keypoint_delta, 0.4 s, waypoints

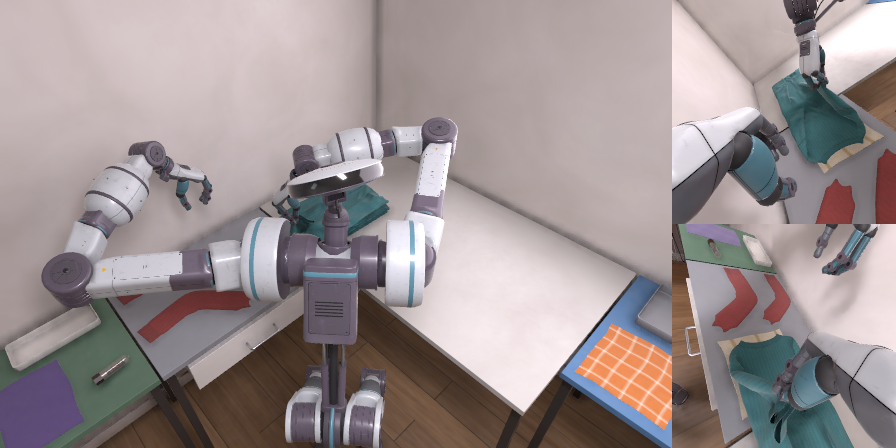R -211 1092 1263, 22 97 -3, -96 23 15, 0, tips 20 54 153, 34 58 154, 6 65 154. L -543 985 1251, -8 99 -6, -74 -10 -67, 40, tips 21 -28 153, 30 -88 154, 6 -88 154. Base. Camera 1292, -3 66 75, 100 5 0

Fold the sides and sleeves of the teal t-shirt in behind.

R480506510510497504510498502t504525489i495486494m501492496 L493500495498499497505500503t499501500m500499499 B500500500
